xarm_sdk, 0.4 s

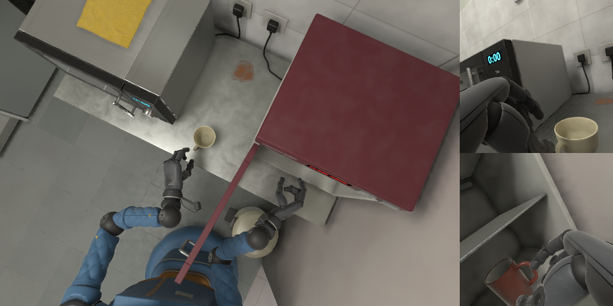R 614 -370 938, 93 3 -37, 4 -100 1, 20, tips 21 18 124, 26 74 124, 6 35 96, -12 37 101. L 662 0 906, 66 -23 -72, -73 -42 -54, 19, tips 21 -21 124, 26 -69 125, 6 -44 114, -13 -37 59. Camera 587 -163 1896, 11 1 -99, 12 -99 0
right.set_servo_cartesian([614.4, -369.7, 937.7, 177.7, -68.1, 4.4])
right.set_gripper_position(177)
right.move_thumb(21.2, 18.2, 123.7)
right.move_index(26.0, 74.2, 124.5)
right.move_middle(5.6, 35.2, 95.7)
right.move_ring(-12.0, 36.7, 101.4)
left.set_servo_cartesian([661.9, -0.1, 906.4, -143.1, -26.2, -78.7])
left.set_gripper_position(167)
left.move_thumb(21.1, -21.1, 123.7)
left.move_index(25.6, -69.5, 124.6)
left.move_middle(5.6, -43.6, 113.7)
left.move_ring(-13.0, -37.5, 59.2)

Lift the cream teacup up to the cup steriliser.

right.set_servo_cartesian([614.4, -369.6, 937.9, 177.7, -68.1, 4.4])
right.set_gripper_position(181)
right.move_thumb(21.2, 17.7, 123.6)
right.move_index(26.0, 74.4, 124.5)
right.move_middle(5.6, 35.3, 95.7)
right.move_ring(-12.0, 36.5, 101.6)
left.set_servo_cartesian([656.0, 11.7, 899.6, -153.2, -39.2, -67.7])
left.set_gripper_position(168)
left.move_thumb(20.8, -20.5, 124.1)
left.move_index(26.1, -69.3, 124.5)
left.move_middle(5.6, -43.5, 113.8)
left.move_ring(-13.1, -37.8, 59.8)
